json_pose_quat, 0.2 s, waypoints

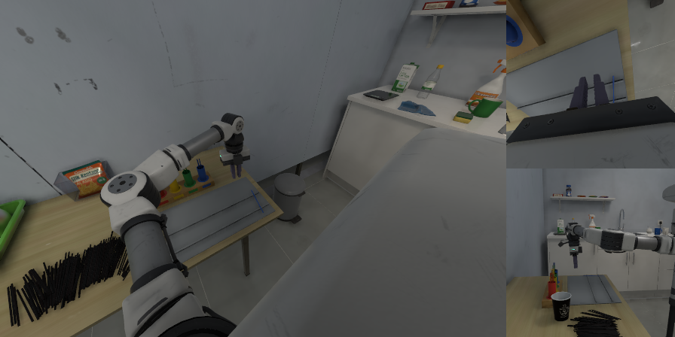R 684 -353 90, -6 5 -100, -27 -96 -4, 13. Base. Camera 234 -56 572, 58 -50 -64, -66 -75 0
{"arm": {"position": [0.684, -0.353, 0.090], "rotation": [0.023, -0.990, 0.138, 0.036], "gripper": 0.013}, "base": [0.000, 0.000, 0.000]}

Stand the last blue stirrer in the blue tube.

{"arm": {"position": [0.670, -0.379, 0.075], "rotation": [0.027, -0.981, 0.152, 0.121]}}
